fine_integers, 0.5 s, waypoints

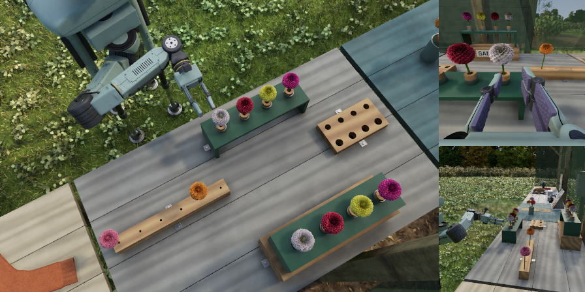R 680 59 158, 97 -18 -18, -19 -98 0, 36. Base. Camera 1174 -210 1212, -31 19 -93, 63 78 -5
68039,5877,15799,23123,-2183,19315,3574,0,0,0

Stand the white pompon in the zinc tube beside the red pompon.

63665,-981,19299,25616,-2361,16215,9021,40,36,1
